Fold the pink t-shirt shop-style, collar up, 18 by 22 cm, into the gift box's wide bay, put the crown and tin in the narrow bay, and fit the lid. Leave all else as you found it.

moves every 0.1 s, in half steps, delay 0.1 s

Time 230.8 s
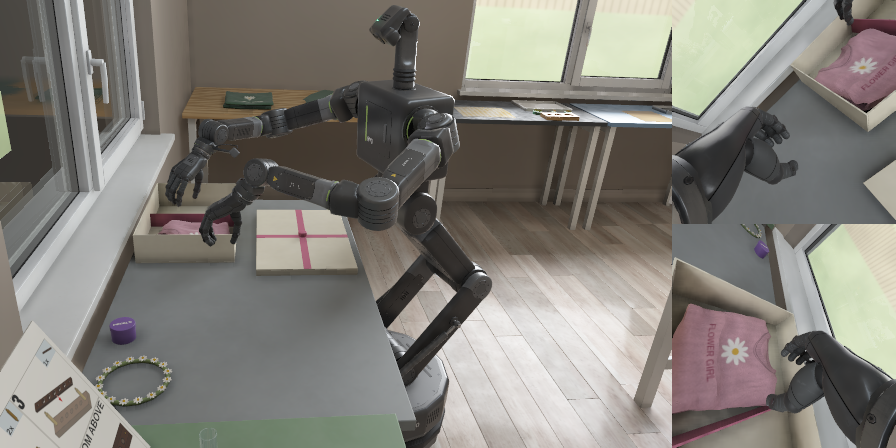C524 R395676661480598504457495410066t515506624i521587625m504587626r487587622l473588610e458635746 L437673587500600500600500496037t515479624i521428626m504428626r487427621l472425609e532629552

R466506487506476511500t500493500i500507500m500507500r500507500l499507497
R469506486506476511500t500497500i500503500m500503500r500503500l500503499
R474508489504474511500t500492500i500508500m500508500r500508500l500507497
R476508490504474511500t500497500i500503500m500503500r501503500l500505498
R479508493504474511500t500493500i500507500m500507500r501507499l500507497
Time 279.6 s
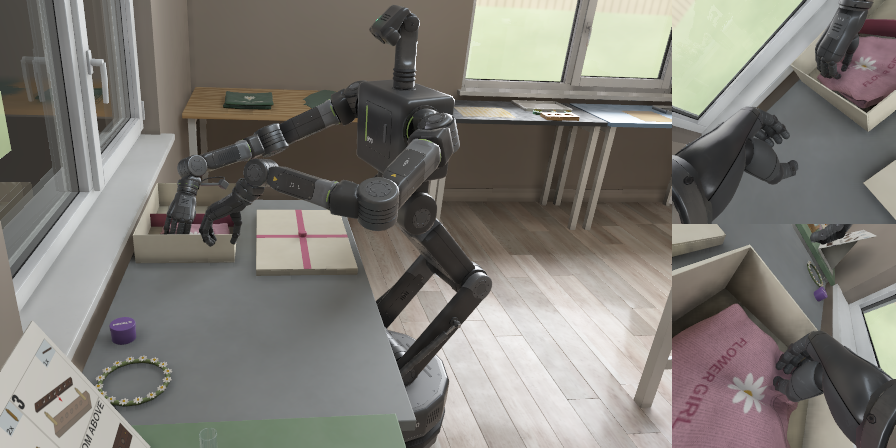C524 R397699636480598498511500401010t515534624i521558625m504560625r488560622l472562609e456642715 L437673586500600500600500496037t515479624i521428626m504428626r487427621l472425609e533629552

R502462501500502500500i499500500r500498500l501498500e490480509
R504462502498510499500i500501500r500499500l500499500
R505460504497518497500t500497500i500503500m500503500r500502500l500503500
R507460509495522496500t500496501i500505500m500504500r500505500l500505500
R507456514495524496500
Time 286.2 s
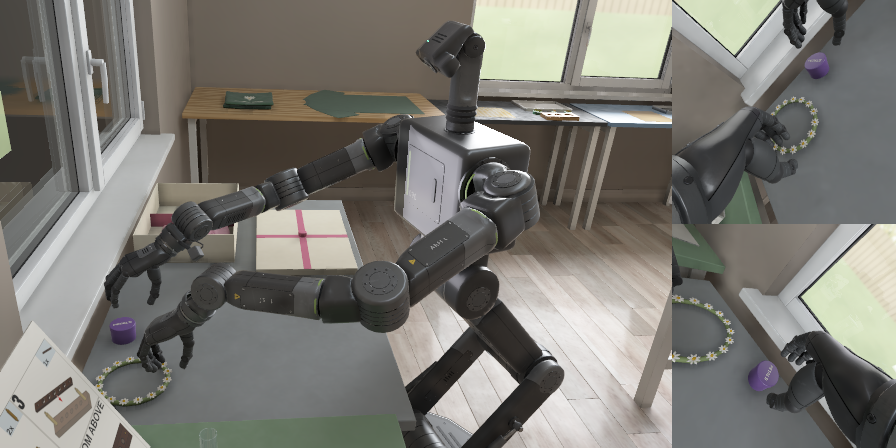C524 R396685525477597495415478452064t515508624i521586625m504586625r488587622l472589609e477642601 L428691481501600500599499485033t515477625i521429626m504429626r487429621l472427609e528634460

R486506487497524503500i500503500 L484512502
R492502494497516503500 L491506500
R499500497 L497500501
hold
hold
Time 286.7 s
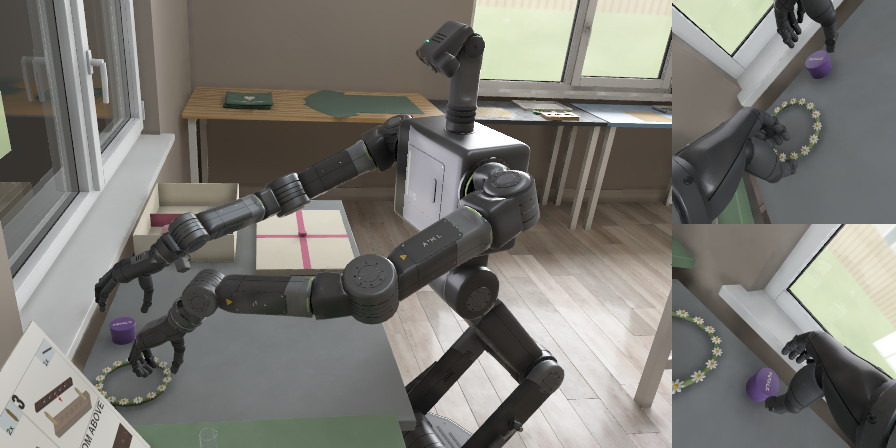C524 R392686523474597496409475467073t515503624i521591625m504591625r487591622l472591609e478642593 L424694482500600500599500484032t516477625i521430626m504429626r487429621l472427609e524634466

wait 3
L504498500
hold
hold
L504498500500502500500
hold
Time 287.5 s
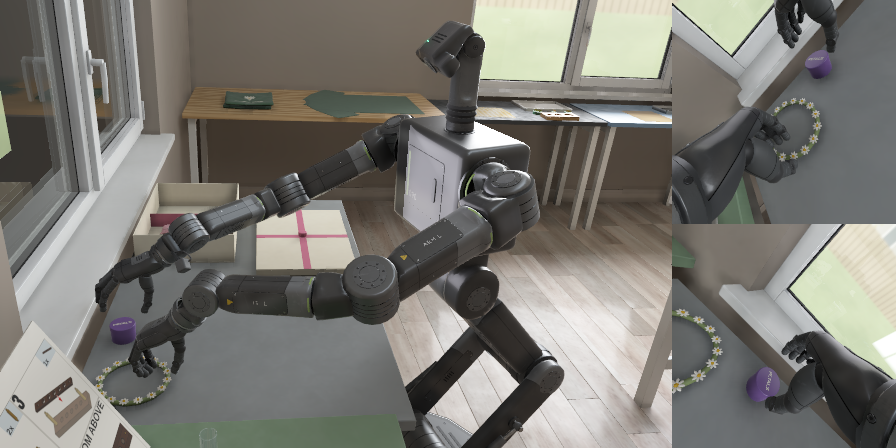C524 R392687523474597496409475467073t515503624i521591625m504591625r487591622l472591609e478642593 L424694482500600500599500485032t516477625i521430626m504429626r487429621l472427609e524634465

hold
R500506500 L502502501
R500516500 L502510501
R500526500 L502518501
R500530500 L504522502
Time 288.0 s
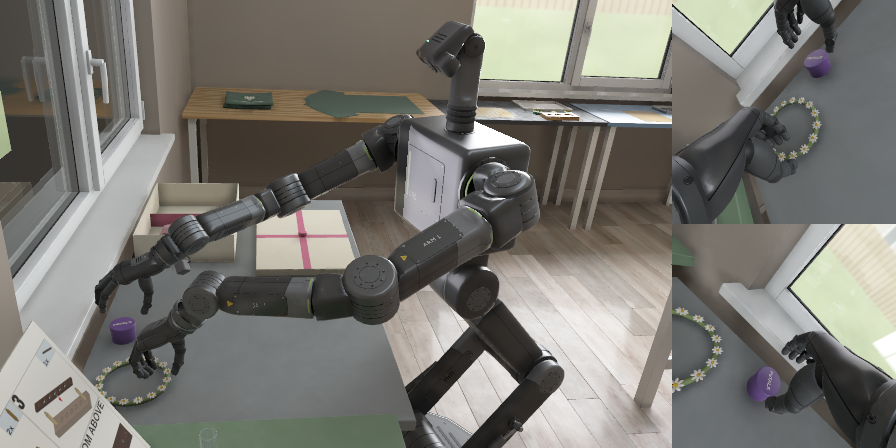C524 R392688523474597496409475467073t515503624i521591625m504591625r487591622l472591609e479643593 L424695481500600500599500484032t516477625i521430626m504429626r487429621l472427609e524635466

R497534501 L504524502
R497534501 L504524502
R498534499 L502522501
R500530500 L502522501
R499526502 L502518501
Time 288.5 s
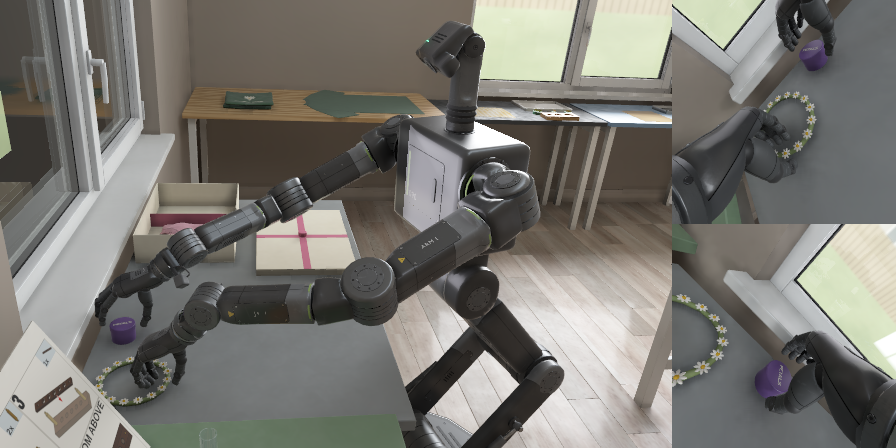C524 R391698523474597496409475467073t515503624i521591625m504591625r487591622l472591609e481644588 L424702482500600500599500484032t516477625i521430626m504429626r487429621l472427609e524638469

R499520502 L504514502
R502510501 L504506502
hold
hold
hold
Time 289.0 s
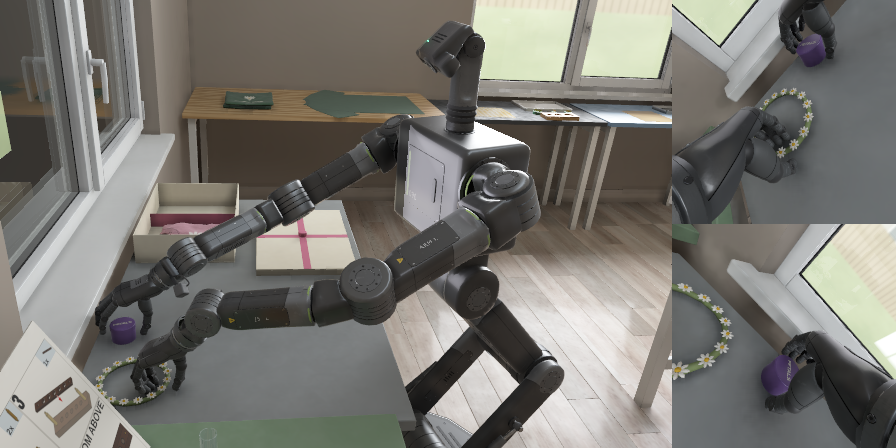C524 R391701523474597496409475467073t515503624i521591625m504591625r487591622l472591609e481645586 L424705482500600500599500484032t515477625i521430626m504430626r487429621l472427609e524638471

Rt500503500i500497500m500497500r500498500l500499500 Lt499497500i500503500m500503500r500502500l500503500
Rt500504500i500498500m500499500 Lt500496499i500503499m500501499r500504500
Rt500509500i500495500m500498500r500498500 Lt500492498i500505499m500502499
Rt500501500i500499500 Lt501490498i500506499m500503499
Rt500505500i500496500m500497500r500496500l499500499 Lr500504500l501504500
Rt499500500i500498500m500498500r500498500l499502499 Lr500505500l501506500
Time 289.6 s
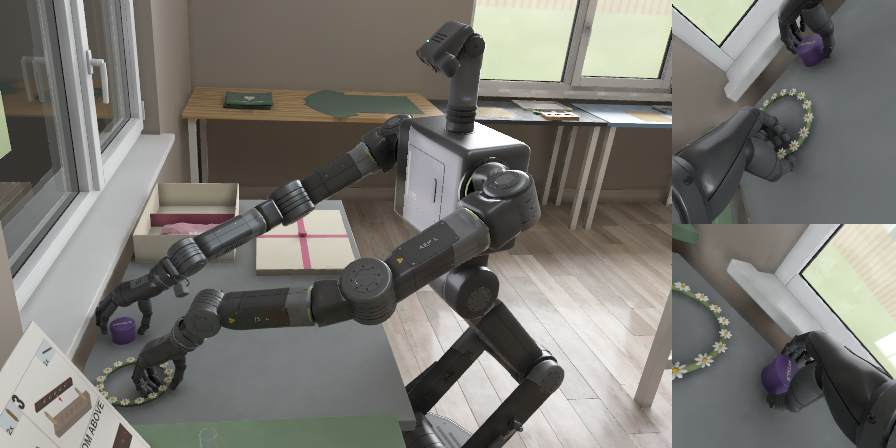C524 R391701523474597496409475467064t515509624i521587625m504589625r488589622l473587610e481645586 L424705482500600500599500484021t516469623i521435625m504432625r487433621l472430609e524638471

Rt500502500m500499500r500497500l499501499 Lt500496499i500503499m500502500r500506500l500506500
Rt500506500i500496500m500498500 Ll500504500
Rt500502500i500497500m500497500r500498500l499504499 Lt500497499m500502500r500503500
Rt500501500i500497500m500495500r500496500l499502499 Lt500498500i500502500r500501500l500502500
Rt500501500m500499500r500494500l499498499 Lt499499500i500501500
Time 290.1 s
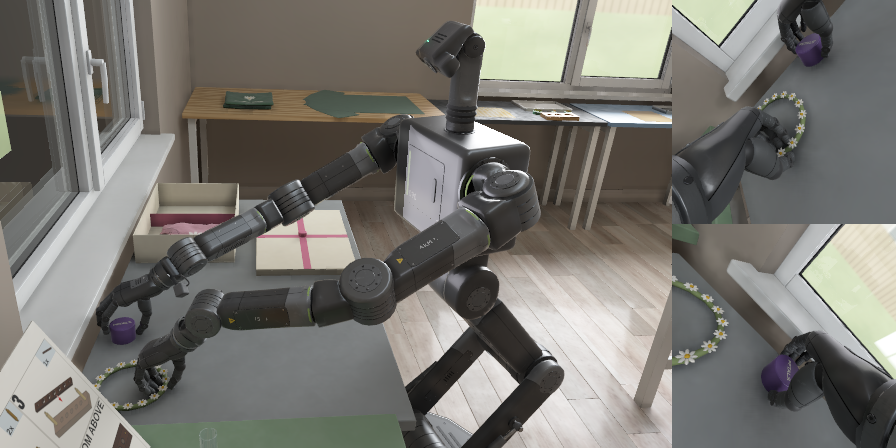C524 R391701523474597496409475467056t515513625i521583625m504586625r488585622l473584611e481645586 L424705482500600500599500484014t516466623i521438624m504436624r487438622l472437609e524638471

Rt500507500i500496500m500499500l500495499 Lr500502499
Rt501511499i500494500m500499500r500496500 Lt499498500i500502500l500501500
Lt500498500r500501500
Rt501509499i500493500m500497500r500497500l500498500
Ri499492499 Lt500497499m500501500l500501500
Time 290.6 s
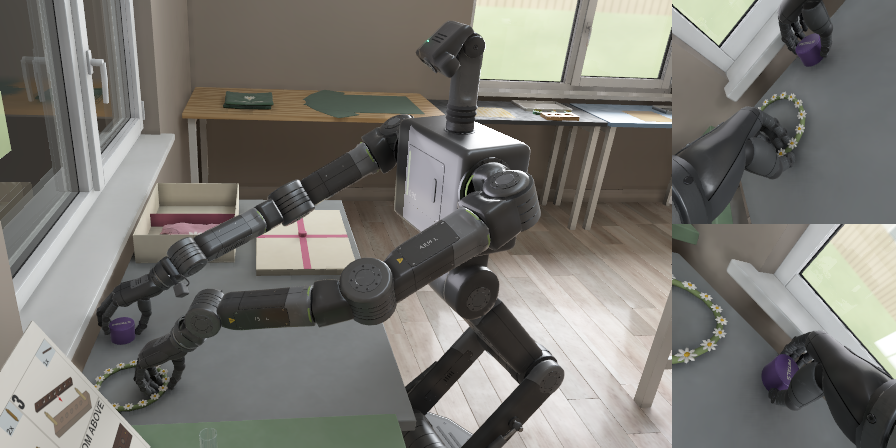C524 R391701523474597496409475467052t515516624i521582626m504583625r488578622l473580609e481645586 L424705482500600500599500484014t516466623i521438625m504436624r487438622l472439609e524638471

Rt500509499i499491499m500496499 Lt500496499
Rm500497499 Lr500501499
Li500503499m500501500
Ll500501500
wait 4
Lt500496499
hold
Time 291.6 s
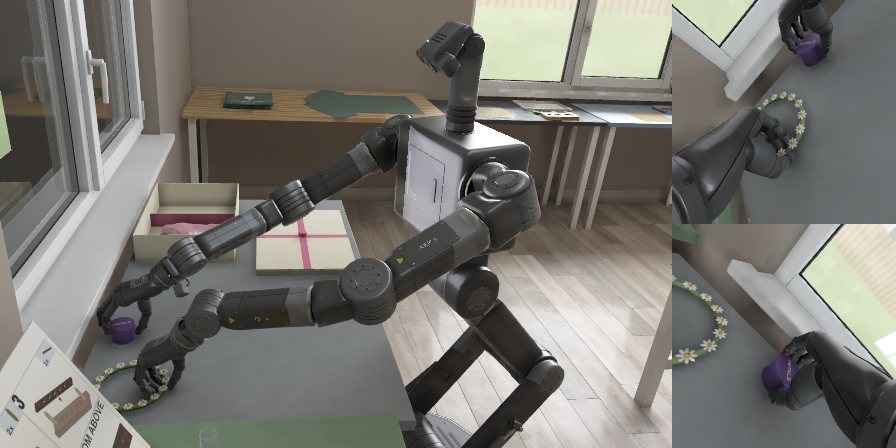C524 R391701523474597496409475467051t515515625i521581625m504582625r488576622l473579610e481645586 L424705482500600500599500484012t516465623i521439625m504438624r487438621l472440609e524638471

Lt500495499
Lr501500500
R502492501 L502492501i499503499m500501500
R504486502 L502488501i499504499
R504480500 L502482501
R506482502 L504482502i500505499
R506482501 L504482500t500495498m500501500l500501500
R506482502e492492508 L504482500
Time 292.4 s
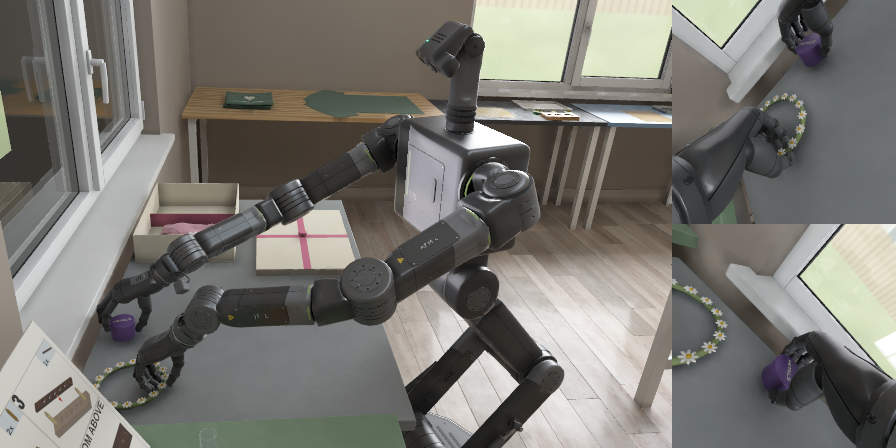C524 R391699523474597496409475467051t515515625i521581625m504582625r488576622l473579610e481645588 L424703482500600500599500484012t516465623i521438625m504439624r488438622l472440609e524638469

R504480500 L502482501t500494498i500505499
R504480502 L502482501
R506482501 L502482501
R506484502 L503482499
R504488500 Lt501494498i500506498
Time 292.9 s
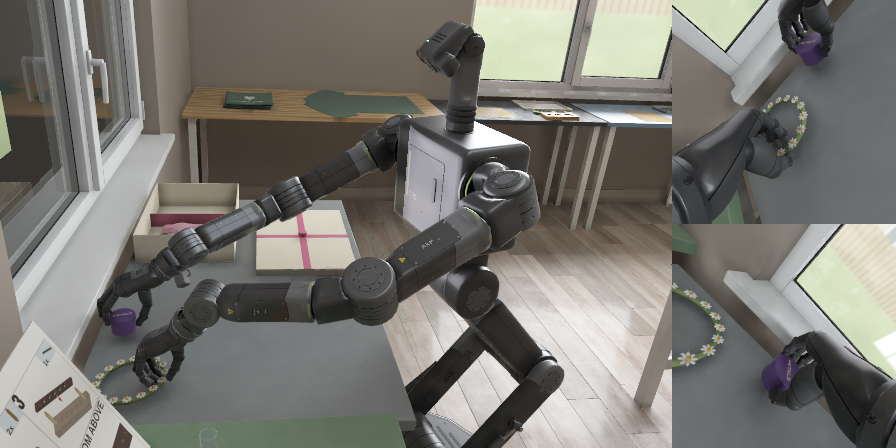C524 R392695523474597496409475467051t515515625i521581625m504582625r488576622l473579610e480644591 L424699482500600500599500484011t516465623i521438625m504439625r488437622l472441609e524636467

L504492502
hold
hold
L502498501
hold
hold
